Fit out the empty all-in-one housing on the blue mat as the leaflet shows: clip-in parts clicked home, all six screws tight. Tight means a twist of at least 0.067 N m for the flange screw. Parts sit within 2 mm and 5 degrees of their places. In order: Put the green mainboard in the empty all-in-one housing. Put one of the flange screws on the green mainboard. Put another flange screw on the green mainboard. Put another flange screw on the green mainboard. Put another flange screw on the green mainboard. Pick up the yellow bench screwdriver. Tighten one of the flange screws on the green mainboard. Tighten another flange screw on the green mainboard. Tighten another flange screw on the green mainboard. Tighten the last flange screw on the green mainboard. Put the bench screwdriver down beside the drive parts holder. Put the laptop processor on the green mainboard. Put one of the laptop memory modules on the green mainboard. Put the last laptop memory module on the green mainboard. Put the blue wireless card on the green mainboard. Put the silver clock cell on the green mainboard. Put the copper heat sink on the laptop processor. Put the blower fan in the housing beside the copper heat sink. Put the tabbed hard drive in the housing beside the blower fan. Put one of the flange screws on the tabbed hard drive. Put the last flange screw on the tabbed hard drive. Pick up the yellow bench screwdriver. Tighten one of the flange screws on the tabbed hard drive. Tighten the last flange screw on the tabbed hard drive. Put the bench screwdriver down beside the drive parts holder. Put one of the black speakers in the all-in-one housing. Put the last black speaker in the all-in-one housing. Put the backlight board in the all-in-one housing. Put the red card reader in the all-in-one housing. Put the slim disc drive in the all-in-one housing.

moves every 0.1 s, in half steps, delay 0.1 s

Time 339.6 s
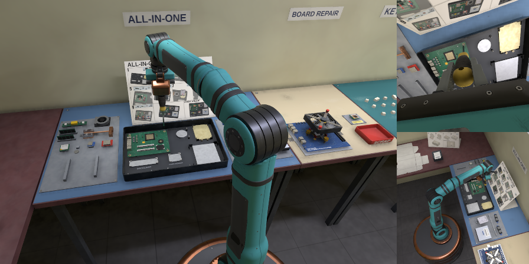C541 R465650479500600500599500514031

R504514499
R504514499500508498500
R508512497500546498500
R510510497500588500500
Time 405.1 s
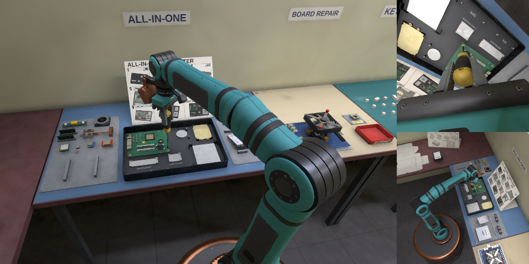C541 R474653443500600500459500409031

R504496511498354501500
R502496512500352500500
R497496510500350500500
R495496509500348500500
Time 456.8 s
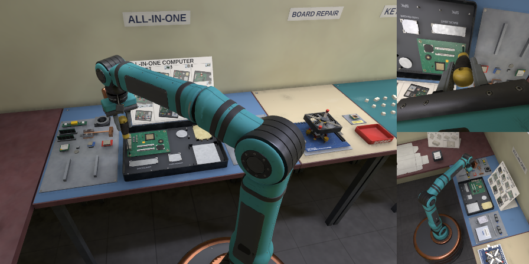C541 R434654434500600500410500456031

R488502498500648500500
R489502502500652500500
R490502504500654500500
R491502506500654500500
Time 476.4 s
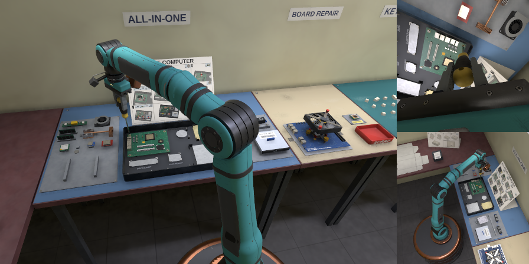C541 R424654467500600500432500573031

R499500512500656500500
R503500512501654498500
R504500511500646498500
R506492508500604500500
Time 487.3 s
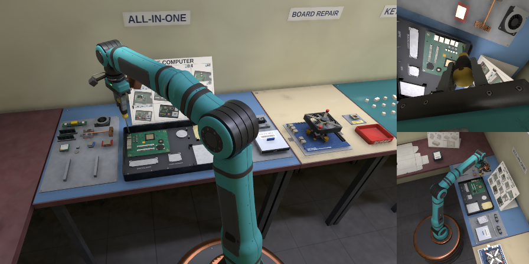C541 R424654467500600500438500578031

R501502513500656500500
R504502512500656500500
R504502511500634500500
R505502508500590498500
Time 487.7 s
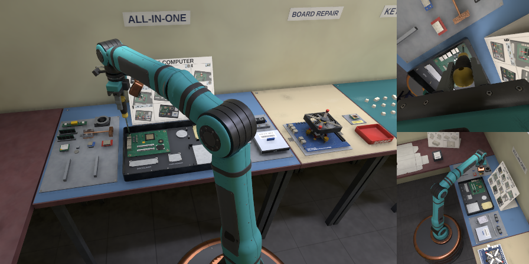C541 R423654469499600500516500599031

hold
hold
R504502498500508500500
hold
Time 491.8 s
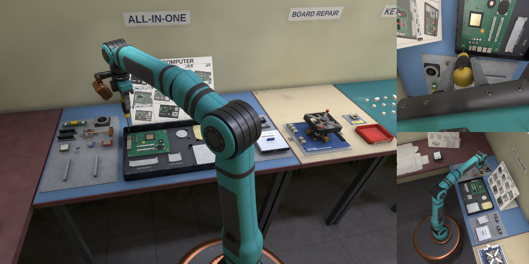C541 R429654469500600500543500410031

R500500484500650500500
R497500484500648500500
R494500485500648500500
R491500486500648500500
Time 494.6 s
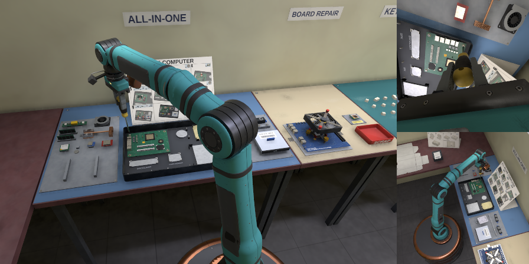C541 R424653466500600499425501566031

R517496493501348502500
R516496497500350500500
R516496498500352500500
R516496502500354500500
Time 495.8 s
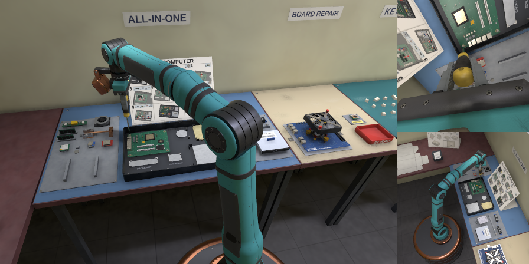C541 R429653468500600500512500401031

R496496511500348500500
R492496509500356500500
R495496506500394500500
R497496502500438500500
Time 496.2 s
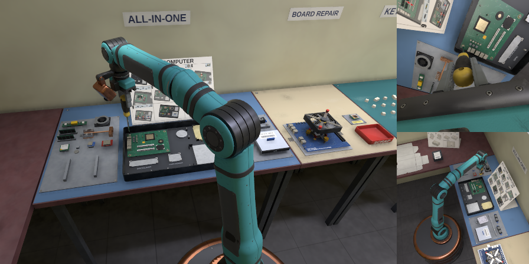C541 R428653470500600500581500441031

hold
hold
hold
hold
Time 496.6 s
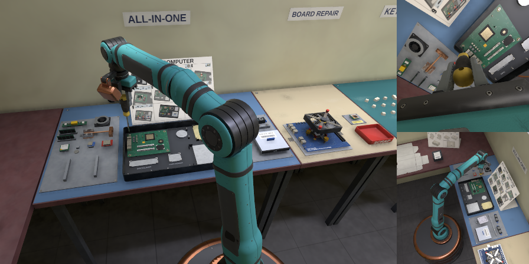C541 R427653471500600500594500465031

R504506499
R504512499500508500500
R507512495500546500500
R510506492500590500500
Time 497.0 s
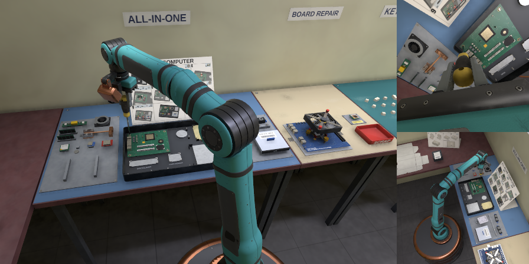C541 R427654471500600500593500463031

R510502489500626500500
R511502487500644500500
R508502485499650498500
R505502484500650500500
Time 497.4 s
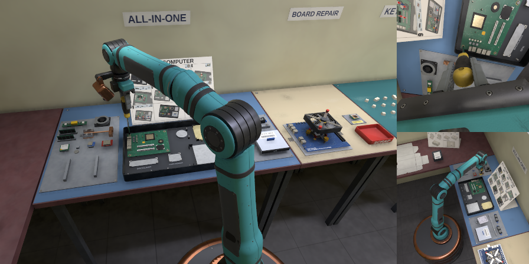C541 R429654469500600500552500415031

R502502483501648498500
R500502484500648498500
R497502484500648500500
R494502485500648500500
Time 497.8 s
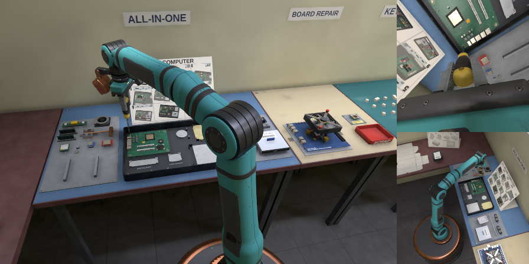C541 R429654467500600500475500403031

R493502486500648500500
R489502490500648500500
R489502491500648500500
R488502496500648500500
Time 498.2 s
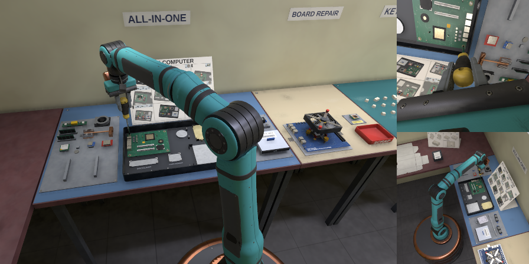C541 R427654465500600500413500451031

R487502499500648500500
R487502501500648500500
R488502504500650498500
R489502506500652498500
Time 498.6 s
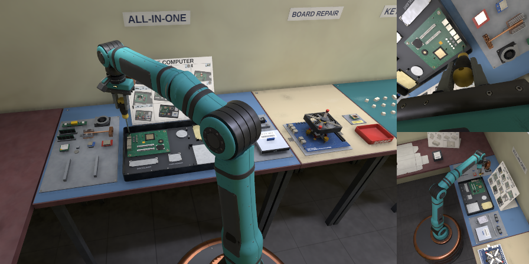C541 R425654466500600500404500528031

R492502507500654500500
R495502511500654500500
R497502511500654500500
R500502514500654500500
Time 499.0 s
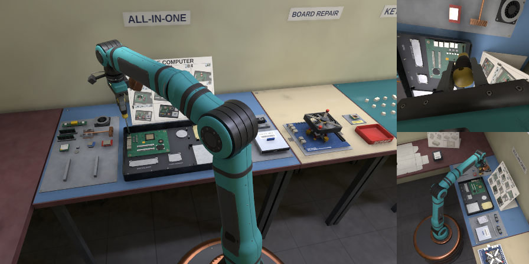C541 R423654467500600500455500589031

R503502514500656500500
R504498511500632500500
R504490506
R502484500500520500500
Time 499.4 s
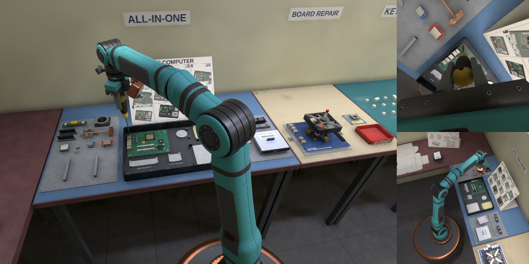C541 R423654469500600500531500595031

R502486493500448500500
R499490487500396500500
R499494485500366500500
R501496484500354500500
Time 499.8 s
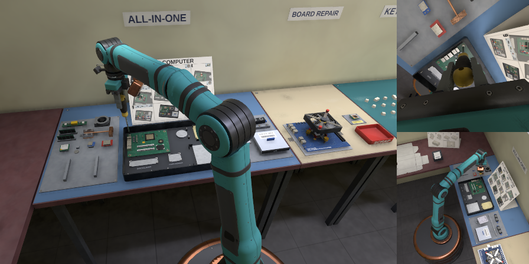C541 R423653469500600500507500600031

R506496484500350500500
R508496483500350500500
R511498485502350501500
R512496487500350503500
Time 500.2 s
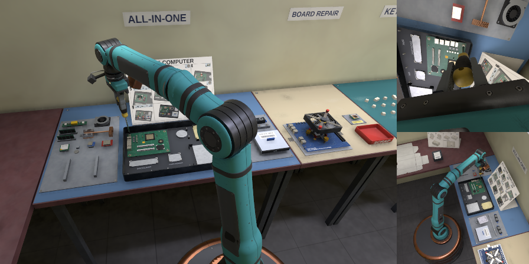C541 R424653466501600500432501574031

R516496491500348503500
R517496493500348500500
R516496497500350500500
R516496500500352500500
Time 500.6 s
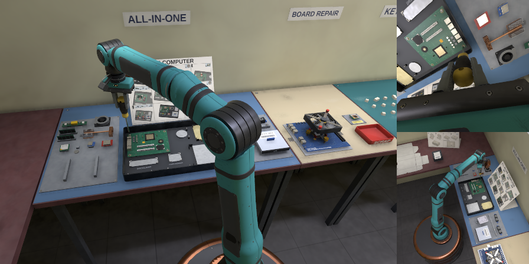C541 R426653465500600500400500500031

R516496504500354500500
R515496505499354502500
R513498505499354502500
R512498507499354502500
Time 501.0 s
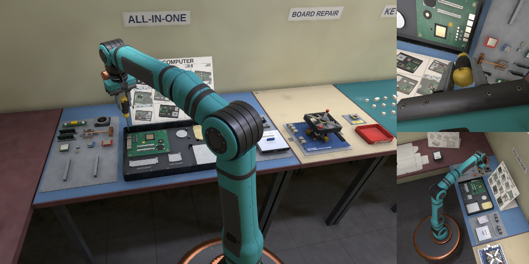C541 R428653466500600500430500429031

R509498511500354500500
R506496512500352500500
R504496513500350500500
R501496514500350500500
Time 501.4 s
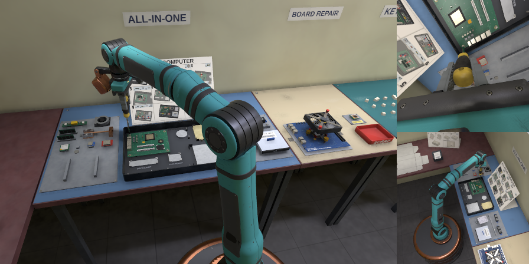C541 R429653468500600500502500400031

R499496512500348500500
R494496511500348500500
R492498509500356500500
R495504506500394500500
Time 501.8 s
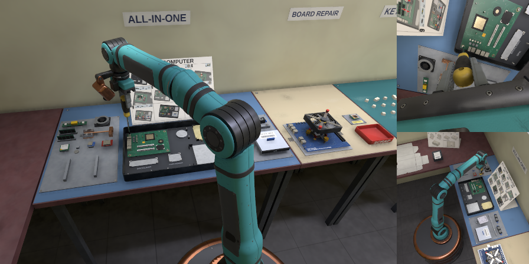C541 R428653470500600500575500434031

R498510501500446500500
R505510497500520500500
R509504492500582500500
R510502489500624500500
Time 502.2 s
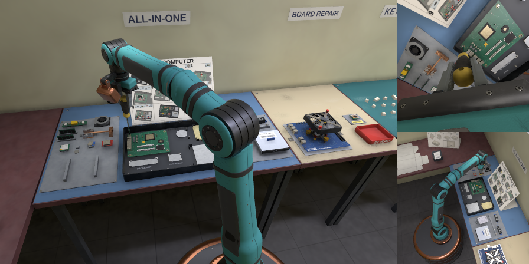C541 R428654470500600500589500454031

R511502487499644498500
R508502485499650498500
R505502484500652500500
R503502484500650500500
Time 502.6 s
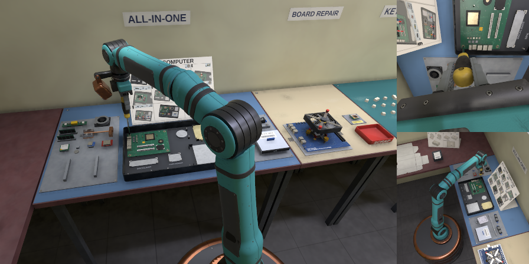C541 R429654469500600500534500406031

R500502484500648500500
R497502484500648500500
R494502485500648500500
R491502486499648498500
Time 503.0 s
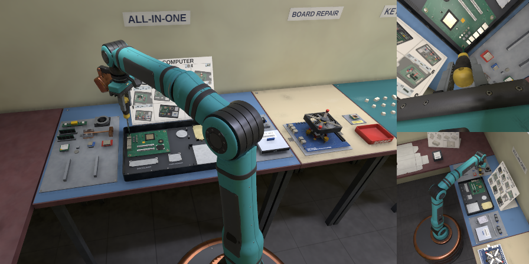C541 R428654467500600500456500410031

R489502490500648500500
R488502493500648500500
R489502495500648500500
R487502499500650500500
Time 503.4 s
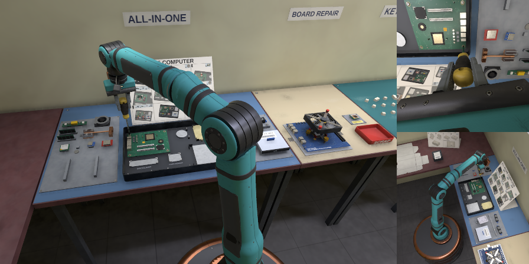C541 R427654465500600500405500468031

R487502501500650500500
R488502504500652500500
R491502506500654500500
R493502509500656500500
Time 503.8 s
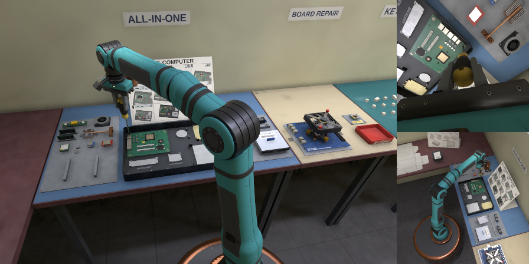C541 R424654466500600500411500546031

R495502511500656500500
R496502513500658500500
R499502513500658500500
R503502514500658500500
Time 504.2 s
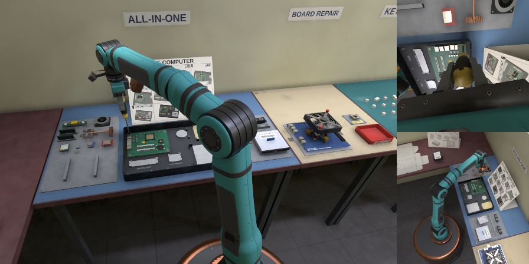C541 R423654468500600500474500597031

R506502511500636500500
R504502508500594500500
hold
R502502499
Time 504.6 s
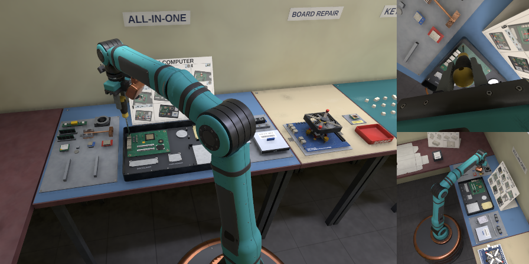C541 R424654470500600500538500592031

hold
hold
hold
R501500497500498500507
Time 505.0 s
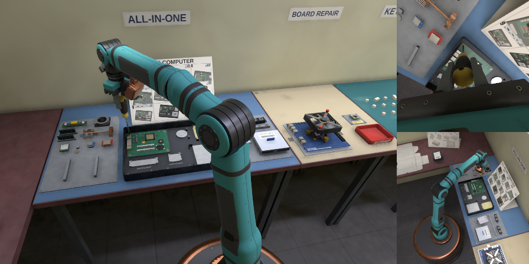C541 R424654470500600500543500590031

R501496497500492500500
R501492497500490500500
R501484497
R503468497
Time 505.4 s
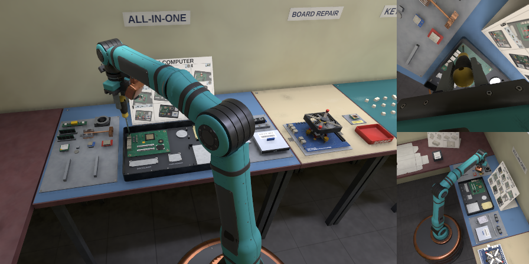C541 R423654470500600500539500592031

R504454498500496500500
R511442500500496500507
R523436503502496499500
R555446512502494499500
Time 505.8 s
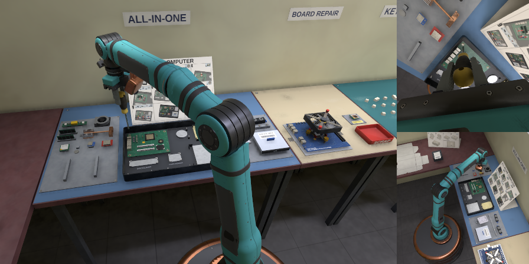C541 R424648470500600500537500593031

R591458522503490497500
R628478536502484495500
R655488543502480493500
R671494546503478490500
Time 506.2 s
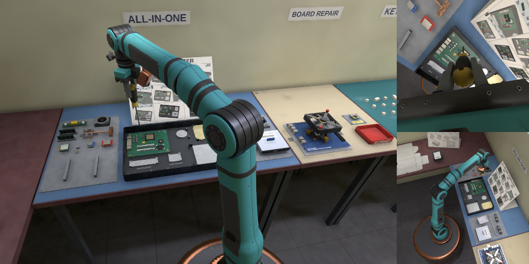C541 R438642474501600501532499595031

R679498548503476491500
R680498549503474489500
R682500552503472489500
R681500554504472489500
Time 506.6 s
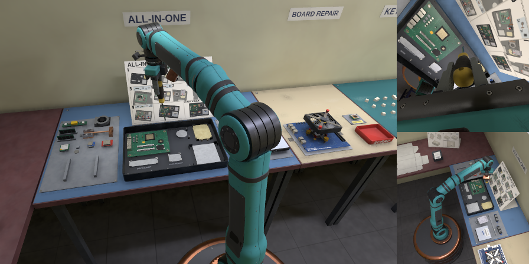C541 R465642482506600502518497598031

R680500559502470488500
R678500564502470488500
R676500567501470486500
R673500573501470486500
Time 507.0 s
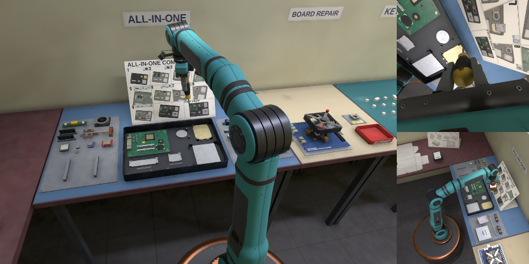C541 R493642491511599505502495600031

R672500578500470486500
R669498585501470486500
R667500588501470486500
R666500591499472488500
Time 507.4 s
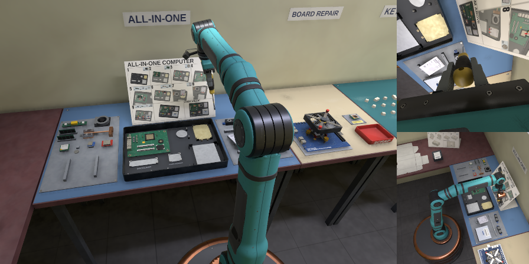C541 R519643504516598507486496599031

R665500592500472488500
R663500591500474488500
R657500590499476487500
R645502581499480489500
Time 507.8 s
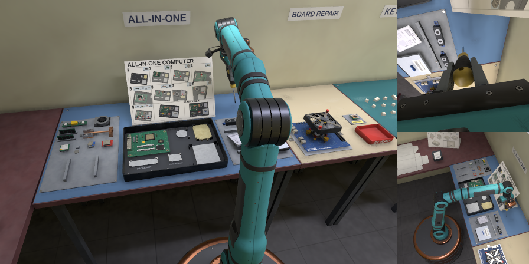C541 R544643518521597509471497596031

R628508573499484491500
R604518560501486492500
R579530545500490494500
R549552528
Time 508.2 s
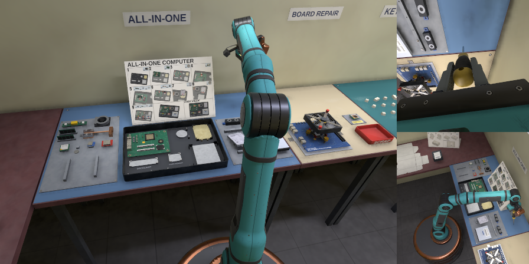C541 R564645530524596510462500593031

R524568514
R509570504501498498500
R502562501
R499544497
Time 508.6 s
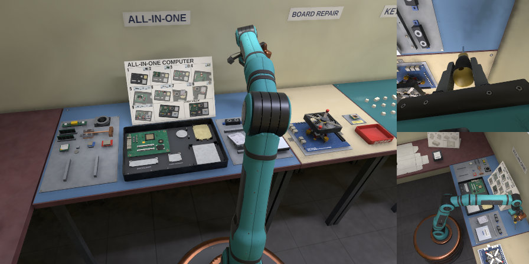C541 R569655532526596511460500592031

R497528497
R490516493
R479512489499500502500
R464518482498500504500
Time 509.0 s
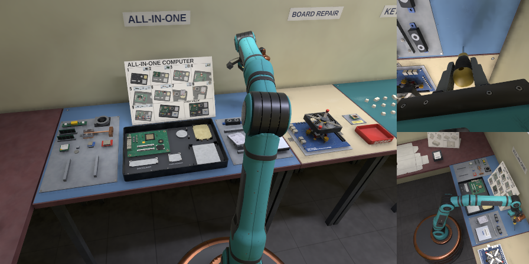C541 R568660532526596511460500592031

R449528478496500509500
R438540473494500513507
R430550470492500518500
R428560469492500523500
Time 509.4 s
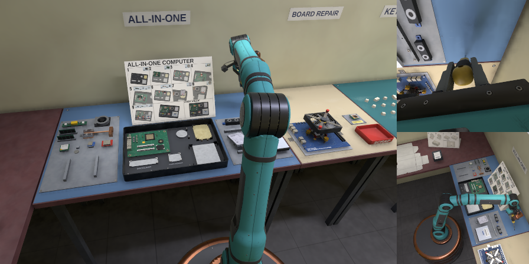C541 R560664529523597509460501592032

R433568469491500526500
R436574470491500527500
R440576472489500526500
R446576474490500522500
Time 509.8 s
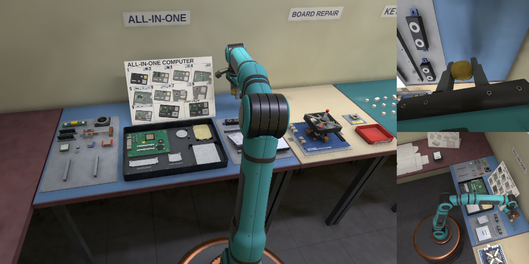C541 R550675524511599505460500592032

R453580478491500520500
R462578482
R471576485496500509500
R481564489
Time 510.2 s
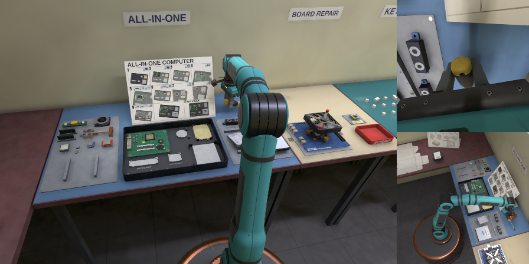C541 R543687521502600501460500592032

R488552493
R492536494
hold
R497506497499500502500
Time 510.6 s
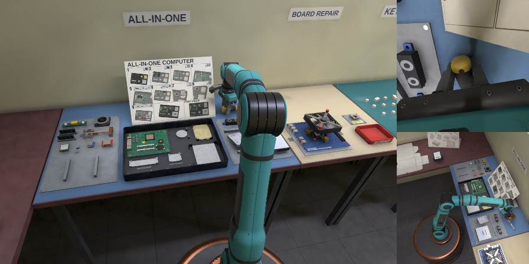C541 R541696520501600500460500592032

hold
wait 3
R497500497
hold
hold
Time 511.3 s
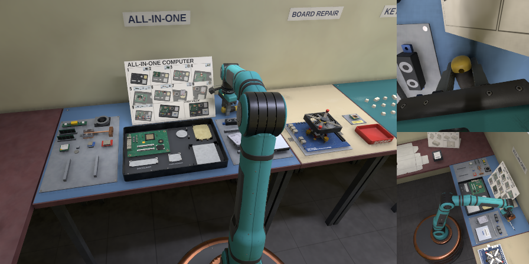C541 R541696520500600500460500592032

R498498499
hold
hold
R499498497502498501514
hold
